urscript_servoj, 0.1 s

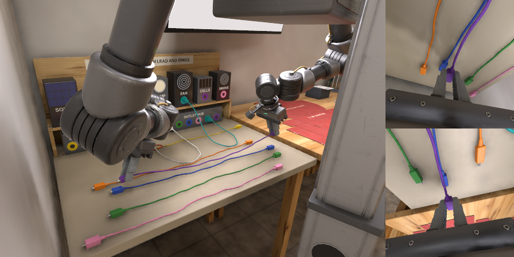R joints -16 43 -51 120 32 -102 136, 168 -361 74, -13 -39 -91, 94 -34 1, 14. L joints 21 16 -75 88 53 -107 95, 389 189 56, 7 39 -92, -98 18 0, 14. Torso joints 918. Base. Camera -107 530 437, 57 -73 -38, -79 -62 2
servoj([-0.2746, 0.7443, -0.8892, 2.0947, 0.5647, -1.7875, 2.3765]) # right
rq_move(223) # right
servoj([0.3723, 0.2852, -1.3056, 1.5424, 0.9248, -1.8593, 1.6536]) # left
rq_move(223) # left
set_torso([0.918])
set_base([0.000, 0.000, 0.0000])

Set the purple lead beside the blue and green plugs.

servoj([-0.3401, 0.7325, -0.8986, 2.0266, 0.5874, -1.6800, 2.3808]) # right
rq_move(255) # right
servoj([0.3370, 0.3041, -1.3822, 1.5679, 0.9237, -1.8191, 1.6958]) # left
rq_move(255) # left
